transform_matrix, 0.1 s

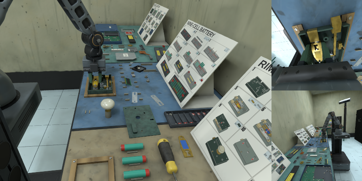R 280 -316 831, 0 1 -100, -1 -100 -1, 29. Base. Camera -488 -370 1225, 85 -15 -51, -15 -99 4
matrix: 1.000 -0.014 0.001 0.280 -0.014 -1.000 0.007 -0.316 0.001 -0.007 -1.000 0.831; gripper: 0.029
base: 0.000 0.000 0.000

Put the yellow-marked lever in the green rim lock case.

matrix: 1.000 -0.014 0.001 0.279 -0.014 -1.000 0.008 -0.315 0.001 -0.008 -1.000 0.823; gripper: 0.000
